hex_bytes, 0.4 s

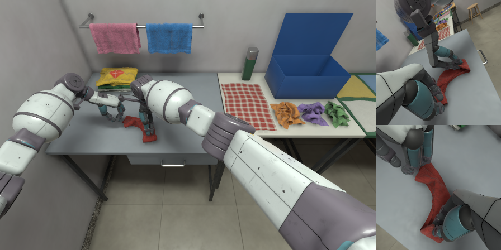R -201 718 587, 9 81 -58, -10 59 80, 0, tips 22 49 154, 30 66 156, 6 61 155. L -367 671 637, -1 100 -1, -91 -1 -42, 4, tips 21 -46 153, 30 -70 154, 6 -70 154. Base. Head 0 49. Camera 1542, 0 75 66, 100 0 0

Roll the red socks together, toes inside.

7FD8957F29247FC7EFFF3800800800800800800800800800800800800800800800F67800800800800800800800800800800800800800800
